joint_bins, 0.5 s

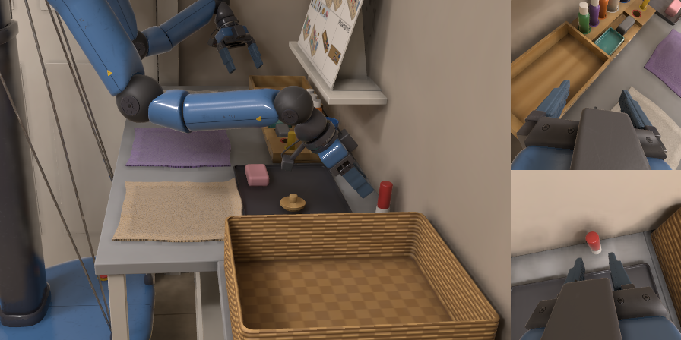R joints 22 25 76 16 -63 -25, 701 -405 84, 67 0 -74, 1 -100 1, 46. L joints 33 14 101 45 -109 -73, 520 323 126, 36 -56 -74, -84 -54 0, 94. Torso joints 649. Base. Camera 361 -1495 624, 10 90 -42, 99 -9 4

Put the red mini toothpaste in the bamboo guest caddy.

124 147 86 129 149 125 117 128 128 128 128 128 128 255 128 128 128 128
